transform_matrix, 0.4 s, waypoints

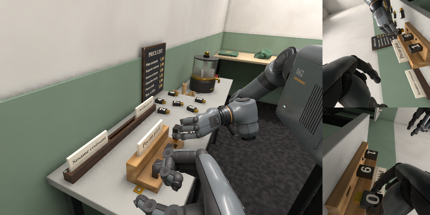R 449 -9 81, 88 -25 -41, 35 92 17, 14, tips 17 25 124, 25 66 125, 6 45 64, -14 43 57. L 471 304 189, 92 -24 -31, 16 95 -26, 27, tips 17 -16 124, 26 -77 125, 6 -44 75, -13 -41 66. Camera 438 497 412, 13 -89 -45, -98 -17 5
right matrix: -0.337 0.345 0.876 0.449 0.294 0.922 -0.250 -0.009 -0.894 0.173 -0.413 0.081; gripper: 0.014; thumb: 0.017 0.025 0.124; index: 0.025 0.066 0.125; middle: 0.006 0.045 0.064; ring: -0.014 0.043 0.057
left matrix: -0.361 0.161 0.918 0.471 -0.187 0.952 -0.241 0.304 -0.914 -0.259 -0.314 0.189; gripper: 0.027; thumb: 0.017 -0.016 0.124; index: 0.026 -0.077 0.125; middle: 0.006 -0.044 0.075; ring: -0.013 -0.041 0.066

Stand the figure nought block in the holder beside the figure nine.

right matrix: -0.274 0.313 0.909 0.446 0.265 0.934 -0.241 -0.001 -0.924 0.175 -0.339 0.073; gripper: 0.000; thumb: 0.018 0.032 0.122; index: 0.025 0.059 0.123; ring: -0.013 0.043 0.057
left matrix: -0.361 0.161 0.919 0.471 -0.187 0.952 -0.241 0.304 -0.914 -0.259 -0.314 0.189; thumb: 0.016 -0.016 0.124; index: 0.026 -0.077 0.124; middle: 0.006 -0.043 0.075
